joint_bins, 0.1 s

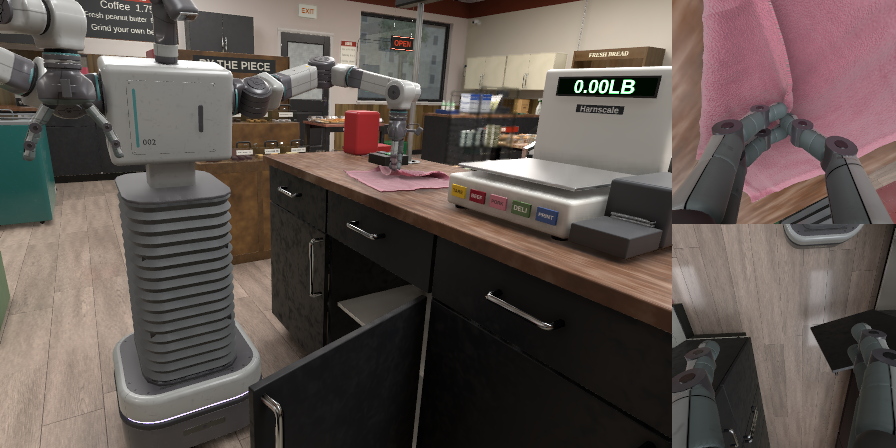R joints 143 57 -122 106 -68 90 132, 489 -251 1059, 0 0 -100, 0 100 0, 126, tips 0 -75 146, 12 74 147, -12 74 147. L joints 65 120 -67 98 -75 79 -66, 321 661 952, 0 0 -100, 69 -72 -1, 0, tips 0 5 146, 12 -5 148, -12 -2 146. Torso joints 199. Camera 1464 -238 1185, -82 49 -30, 50 86 3

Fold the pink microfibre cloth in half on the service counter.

129 128 128 128 128 129 128 255 128 128 128 128 128 128 128 128 128 132 134 125 139 127 127 120 0 128 128 128 128 128 128 128 128 128 127
